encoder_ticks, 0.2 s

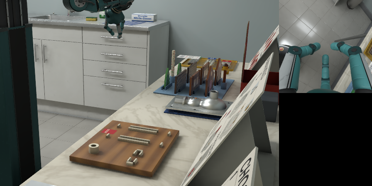R joints -54 19 82 52 -107 43, 222 443 988, -10 56 -82, 98 19 0, 30, tips 0 -23 153, 20 12 152, -20 12 153. Torso joints 840. Base. Camera 926 -1309 1234, -30 91 -29, 95 32 2
1437,2260,2984,2642,833,2542,30,0,-23,153,20,12,152,-20,12,153,840,0,0,2048

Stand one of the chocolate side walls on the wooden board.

1440,2261,2980,2644,832,2539,30,0,-23,152,20,12,153,-20,12,153,840,39,-1,2029
